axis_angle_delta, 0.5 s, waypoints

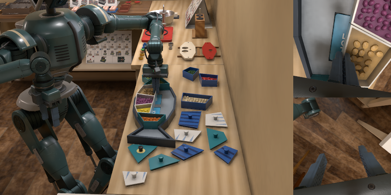R 314 -320 181, 0 0 -100, 98 -18 0, 61. L 355 260 57, 0 0 -100, -89 -45 0, 2. Base. Camera 1282 -1077 847, -53 72 -45, 82 57 -4

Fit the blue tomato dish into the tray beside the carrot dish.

right position: 0.0 0.0 0.0
left position: -0.1 0.0 0.5; rotation: -0.11 0.95 0.31 0.1; gripper: 1.2
base: 0.0 0.0 0.0
